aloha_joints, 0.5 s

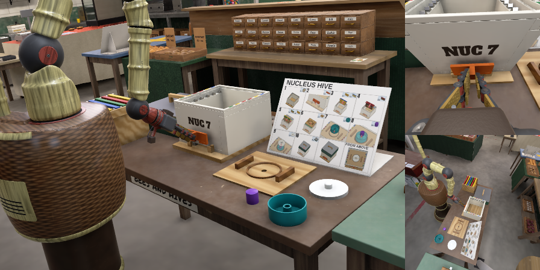R joints 20 29 58 106 -3 -63 -2, 504 -156 94, 74 -21 -64, -27 -96 1, 13. Torso joints 310. Base. Camera -771 -1105 676, 77 54 -35, 53 -84 -12
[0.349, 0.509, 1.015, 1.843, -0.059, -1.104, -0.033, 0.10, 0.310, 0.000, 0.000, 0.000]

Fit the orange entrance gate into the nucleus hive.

[0.333, 0.523, 1.031, 1.824, -0.051, -1.147, -0.025, 0.05, 0.310, 0.000, 0.000, 0.000]
